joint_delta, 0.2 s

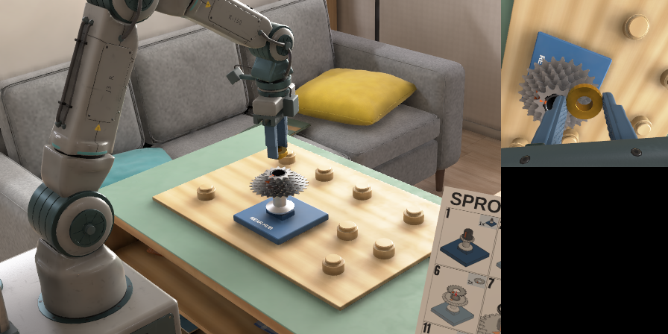R joints 1 18 2 106 -1 55 -114, 528 12 160, 1 0 -100, 90 44 1, 39. Torso joints 530. Base. Camera -430 -1121 850, 55 71 -44, 77 -64 -6

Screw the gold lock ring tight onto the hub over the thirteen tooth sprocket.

R531474499547497483434490 B500500500
